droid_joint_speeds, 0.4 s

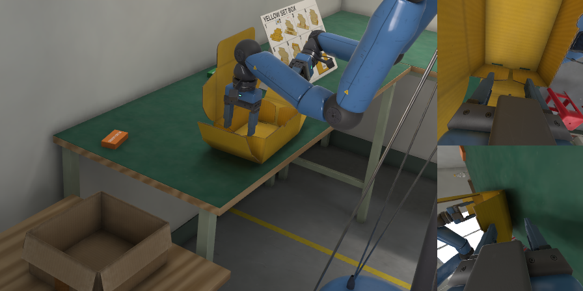R joints 26 20 64 51 -107 -20, 504 -243 83, 1 82 -57, 0 -57 -82, 62. L joints -11 10 97 0 -107 -80, 487 138 91, 1 1 -100, -100 1 -1, 67. Torso joints 741. Base. Camera -257 1597 870, 43 -78 -46, -85 -52 8

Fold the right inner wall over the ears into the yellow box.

[-0.30, -0.22, 0.62, 0.01, 0.03, 0.47, 0.23, 0.00, 0.00, 0.00, 0.00, 0.00, 0.00, 0.28, 0.000, 0.000, 0.000, 0.000]
